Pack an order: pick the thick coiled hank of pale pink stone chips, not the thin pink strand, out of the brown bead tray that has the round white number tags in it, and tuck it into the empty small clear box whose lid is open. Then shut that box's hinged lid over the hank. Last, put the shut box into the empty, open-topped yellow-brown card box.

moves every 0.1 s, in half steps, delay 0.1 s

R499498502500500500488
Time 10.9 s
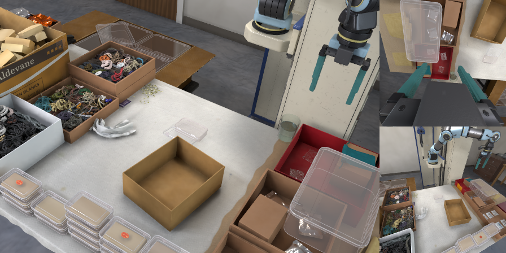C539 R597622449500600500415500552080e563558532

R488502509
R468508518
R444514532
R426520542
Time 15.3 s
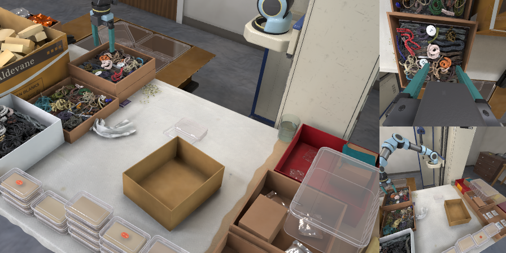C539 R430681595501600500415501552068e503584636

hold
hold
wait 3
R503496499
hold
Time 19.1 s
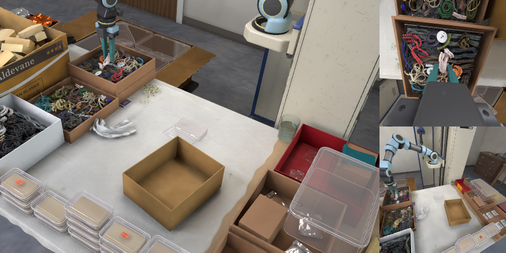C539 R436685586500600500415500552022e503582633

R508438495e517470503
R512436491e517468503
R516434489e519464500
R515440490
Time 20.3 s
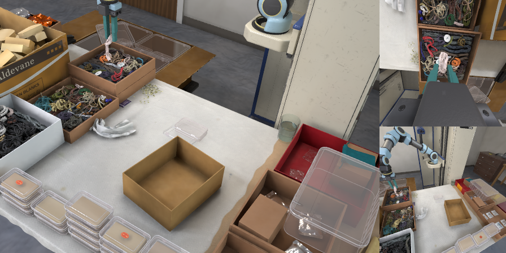C539 R440665583500600500415500552022e509571632

R501500503
hold
R500498500
hold
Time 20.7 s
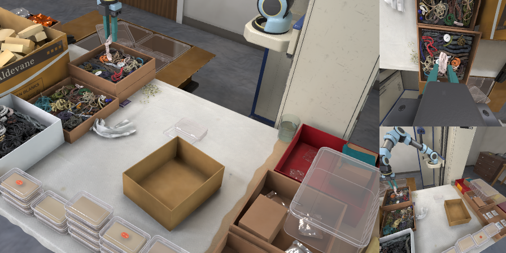C539 R440665583500600500415500552022e509571632

hold
R502498501
hold
hold
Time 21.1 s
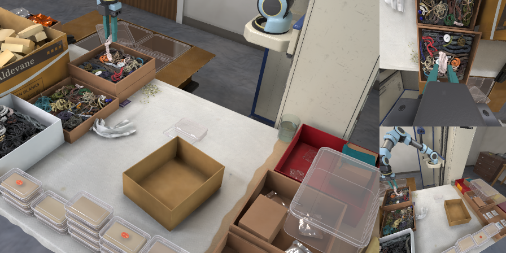C539 R440665583500600500415500552022e509571632

hold
hold
hold
hold
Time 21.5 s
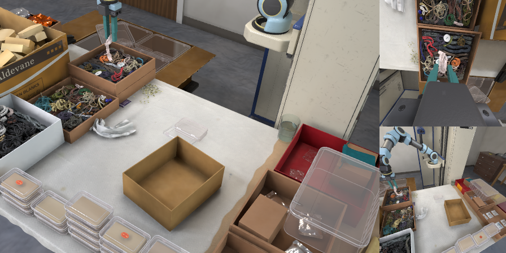C539 R440665583500600500415500552022e509571632

hold
hold
hold
hold
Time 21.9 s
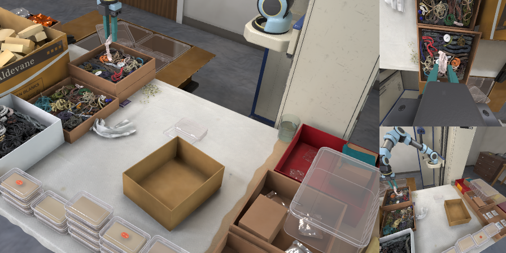C539 R440665583500600500415500552022e509571632

R517498487500492500500
R535500472500482500500
R549500457500474500500
R561500448500466500500e510484494
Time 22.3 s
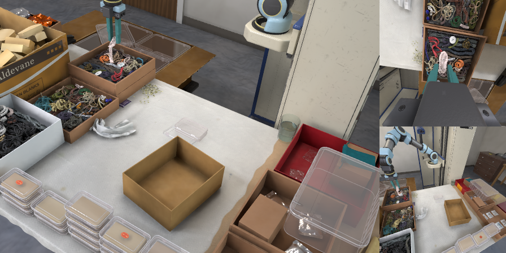C539 R446665578500600500409500542022e511568631

R569500443500464500500e510484494
R569500443500462500500e508484491
R568502440500462500500e506486485
R570504441500464500500e504488481
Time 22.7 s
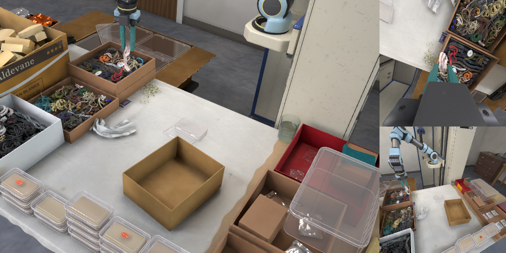C539 R461666565500600500401500514022e512565629

R567504442500464500500e501492482
R567506442500462500500e499494478
R570508441500462500500e496496475
R568510445500464500500e493498473
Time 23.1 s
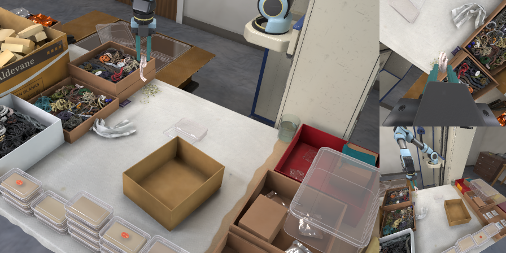C539 R476668552500600501401500487022e512563624

R568512440500464500500e492500467
R568514440500464500500e491504464
R570516441500464500500e489506461
R570518441498462499500e488508458
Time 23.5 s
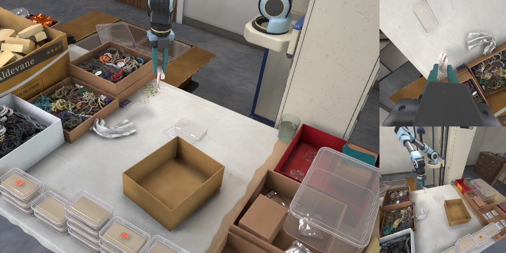C539 R491671539500600501408500460022e510564615

R571520440497462501500e487512451
R570522441499464502500e487514448
R570524441500464500500
R570526441498464499500
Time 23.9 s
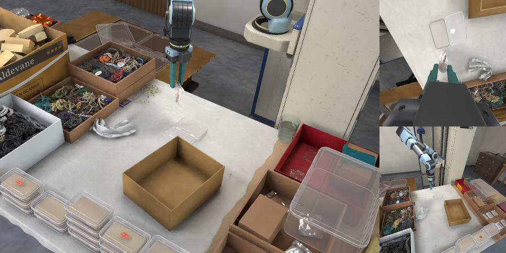C539 R505676527500600501421500439022e508566607

R566524444498464499500
R560522450499466502500e491524441
R547518460500476500500
R531512475498484499500
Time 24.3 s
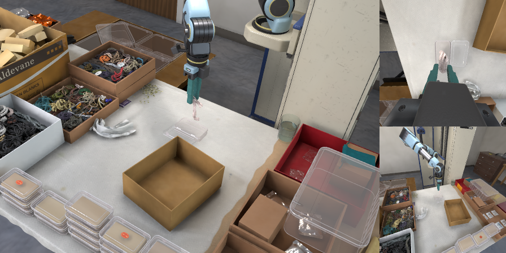C539 R519681515500600501439500421022e505571593

R515504486
R505500496499496502500
hold
hold
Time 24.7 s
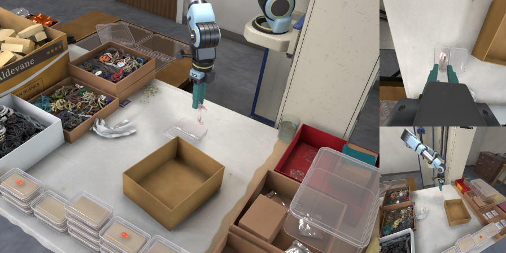C539 R522683513500600500443500418022e505573588

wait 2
R499498502
hold
R499496502
hold
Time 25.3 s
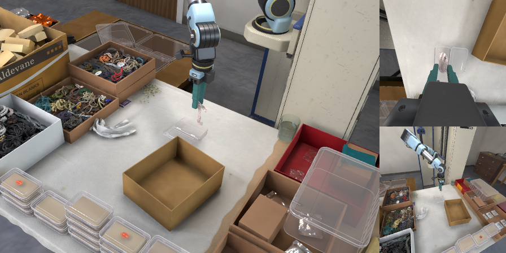C539 R521682513500600500443500418022e505573588

hold
hold
R501522498
R501544498
R496554502498498499500
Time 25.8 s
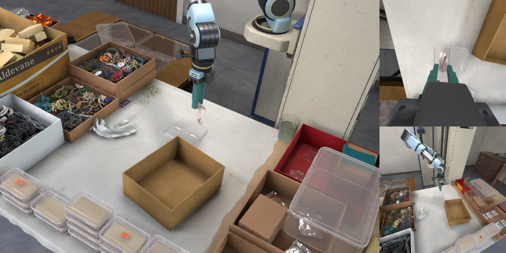C539 R521686513500600500443500418022e504575586

R491554507e484538493
R487552511499498502500e483536497
R482548515499498502500
R477542519
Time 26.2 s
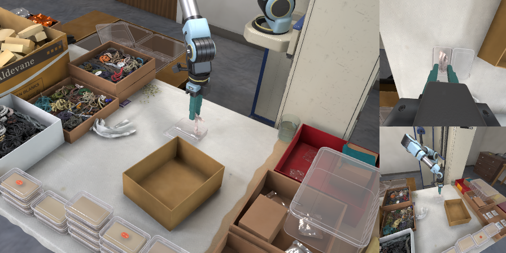C539 R520696514500600500444500417022e501581586

R473538521
R473536521
R478536517
R486530512e490524506
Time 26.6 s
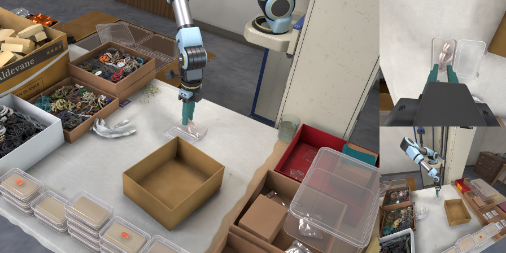C539 R513707519500600500444500417022e498588588

R491524507e492522502
R496514502
R500504500500500500510
R502498501500500500508
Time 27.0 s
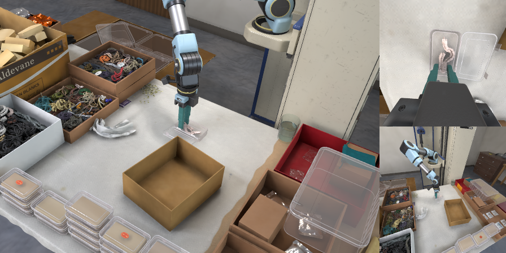C539 R512712520500600500444500417023e496591588

hold
hold
R500498500
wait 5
R501498498
hold
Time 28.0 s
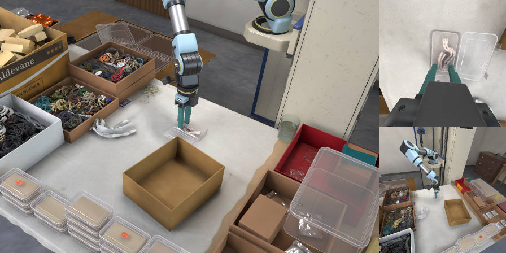C539 R512711520500600500444500417030e496590588

hold
hold
R503478499
R504456498
R503446488507500497500
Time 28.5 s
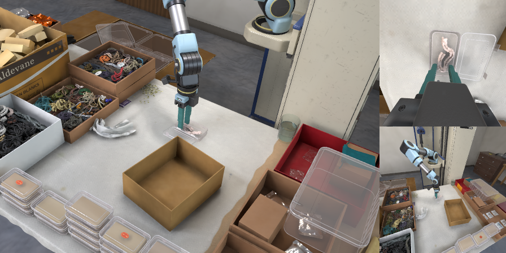C539 R512710519500600500444500417030e497589588

R499452474512500491540e505498480
R493466456519500488540e501522456
R491480445525500485540e501544428
R493488442526500483540
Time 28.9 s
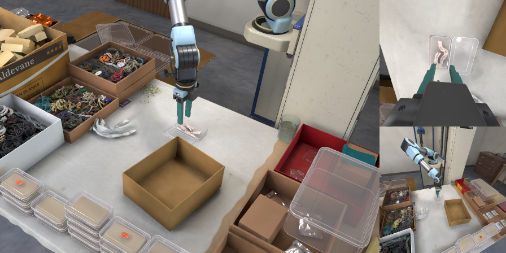C539 R511700512507599511445513418044e498591579

R491490448524500484500
R495492462519500488500
R496494475513500494500
R497496489505500499500
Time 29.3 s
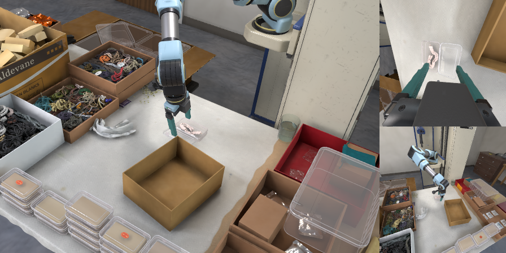C539 R509698502518594527447533422079e500599565

R499498497
R502498501500500500500
hold
R502502501
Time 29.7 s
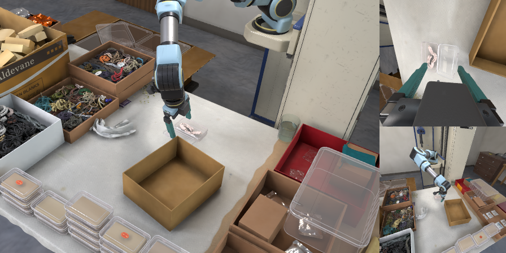C539 R509697501519594529448534422079e501599564

R501518503
R502536504
R502542504498498499500
R502538504e493528500
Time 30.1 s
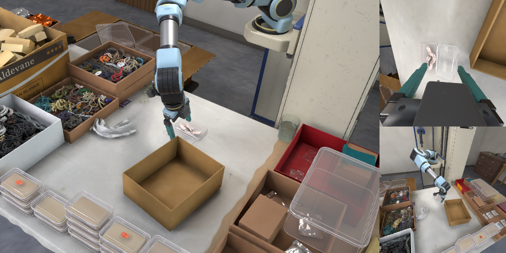C539 R509703501519594529448534422079e500603563

R506518513500500500500
R510494518
R511472516
R511458513
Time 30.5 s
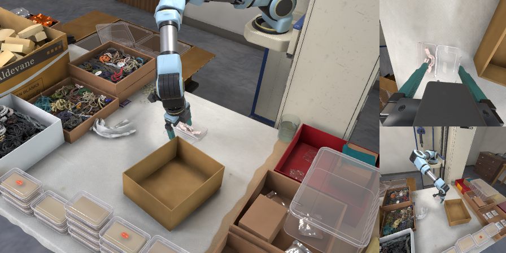C539 R511706504519594528448534422079e499604565

R510454515
R510456518
R516460524499500502500e499468530
R519466530496500502500
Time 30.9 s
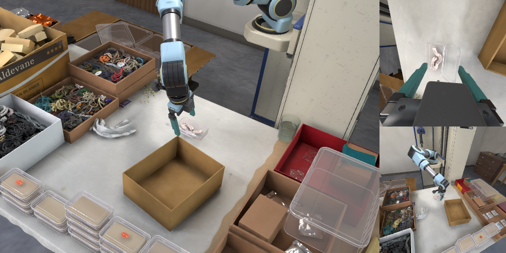C539 R513696507519594528448534421079e500594571

R522476537492500505500
R528484542490500506500
R532494544489500507500
R529506545489500507500
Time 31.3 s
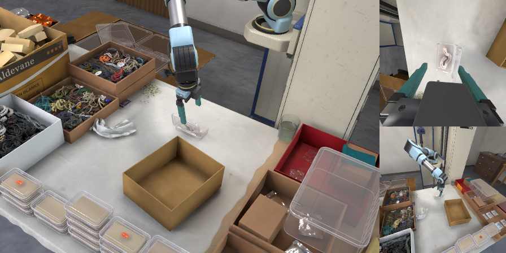C539 R519692516515596522447526420079e500585581

R528518542489500507500e500480539
R527526541489500507500
R523534535489500507500
R521540531489500507500
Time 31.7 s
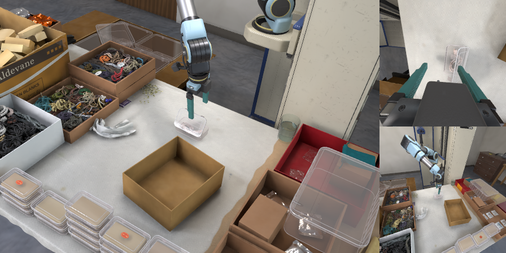C539 R525696525508599513446516418079e500581588

R515538525492500505500
R510532518
R508528510e489522498
R504522505e491520499
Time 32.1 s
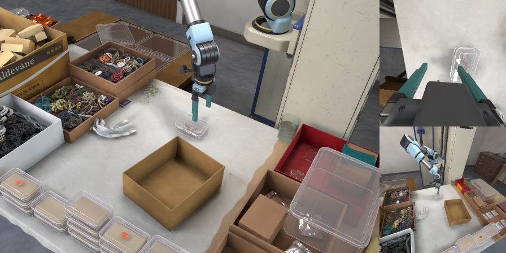C539 R528705530506599509445510417079e499583588

R502514501
R501512503
R500508500501500498500
R500504500501500498500
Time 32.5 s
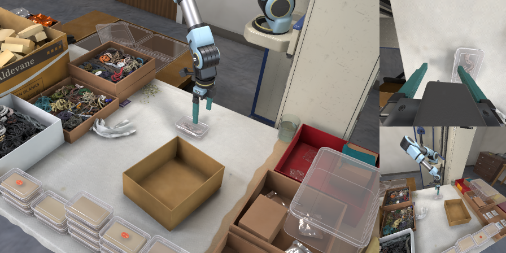C539 R528707530505600508445509417079e499584588

R495488492497500501500
R488474481492500505500
R474476461492500505500
R464488444492500505500e498508485
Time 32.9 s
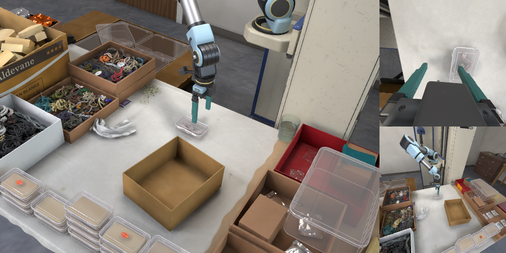C539 R526703527503600503445504417079e500581588

R468498448495500504500e494516483
R477500465496500502500
R488498481
hold
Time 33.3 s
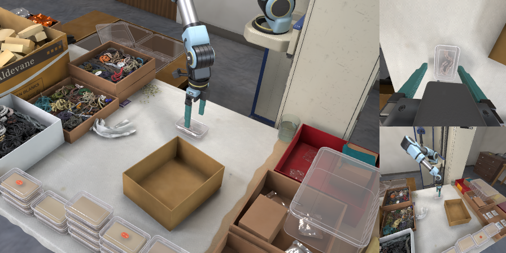C539 R520703517501600500445500417079e500584585

hold
hold
R499522502
R499544502
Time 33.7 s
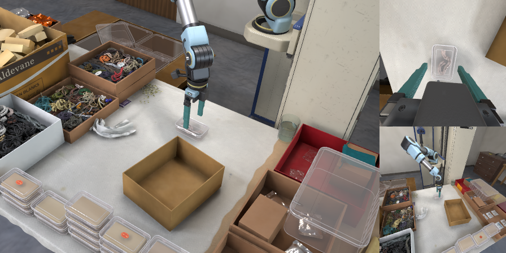C539 R519705517500600500445500417079e499585585

R500548500
R498538499499500502500
R500522500e495518492
Re498508499
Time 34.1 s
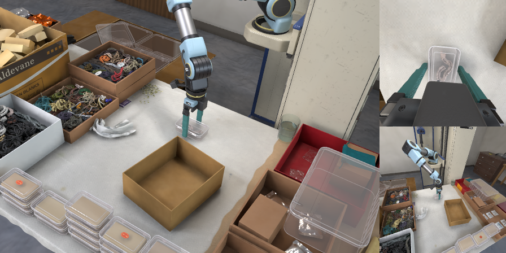C539 R519713517500600500445500417079e498590582

hold
hold
R500498500500500500485
hold
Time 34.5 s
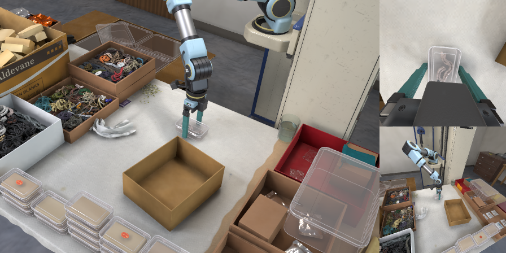C539 R519713517500600500445500417078e498591582

hold
hold
R500494500
R501476498500500500496
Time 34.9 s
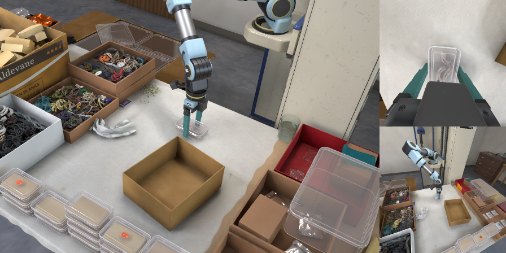C539 R519713517500600500445500417068e498590582

R499456495
R495436481e512466507
R495424465e512468503
R494418452e516470493
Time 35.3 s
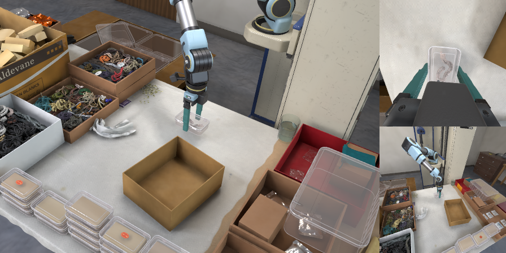C539 R518700512500600500445500417068e500583583

R491418441e517474482
R489432428500502500500e514490464
R487450413500504500500e513506447
R484474402500506500500e512526428
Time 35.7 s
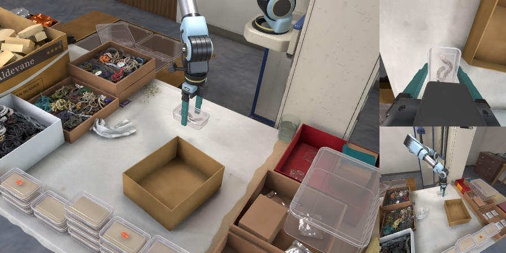C539 R515686496500600500444500417068e503581576

R482490396499506502500e514536422
R481498398499506502500e518542420
R482500396499506502500e523544418
R481500398499506502500e529546417
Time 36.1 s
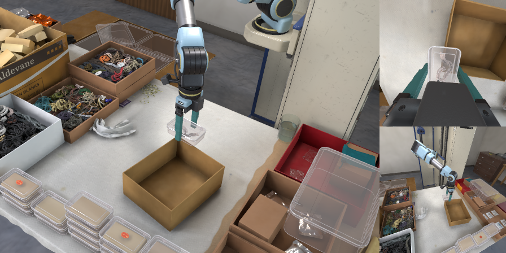C539 R511685473500600501440501420068e507590558

R482498396499508502500e537548415
R484500402499508502500e543550416
R484500409499506502500e548552419
R486498434499504502500
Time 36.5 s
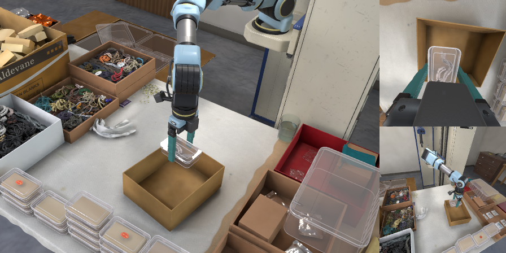C539 R507685452500600501436501423068e516602539

R492498455
R494498478
hold
hold
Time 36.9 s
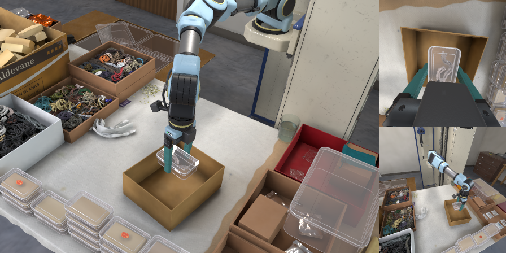C539 R506685446500600501435500424068e521605533

hold
R500498500
R499500502
R497514505
R494534510
